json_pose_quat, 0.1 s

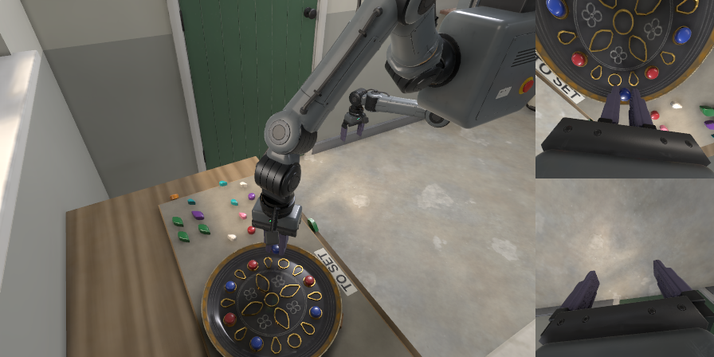R 528 -81 577, 0 0 -100, 0 100 0, 94. L -88 700 845, 0 0 -100, 72 70 0, 20. Base. Camera -474 922 1410, 68 -36 -64, -47 -88 -1
{"right": {"position": [0.528, -0.081, 0.577], "rotation": [0.000, 0.000, -1.000, 0.000], "gripper": 0.094}, "left": {"position": [-0.088, 0.700, 0.845], "rotation": [0.000, -0.389, -0.921, -0.001], "gripper": 0.020}, "base": [0.000, 0.000, 0.000]}

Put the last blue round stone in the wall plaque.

{"left": {"position": [-0.105, 0.693, 0.836], "rotation": [0.001, -0.390, -0.921, 0.000], "gripper": 0.017}}
